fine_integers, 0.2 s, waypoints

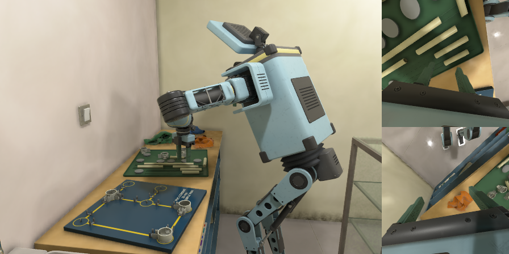R 318 -181 1006, 0 0 -100, 0 100 0, 110. L 323 333 803, -1 1 -100, -99 11 1, 52. Base. Camera -497 1261 1249, 62 -75 -23, -77 -64 -2
31795,-18064,100603,6,31415,-15,11000,32278,33258,80320,20990,-23343,-239,5171,0,0,0

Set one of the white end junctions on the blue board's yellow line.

31783,-18081,100600,8,31418,-7,11000,35462,29403,80320,22206,-22235,-114,5171,-14,-6,2
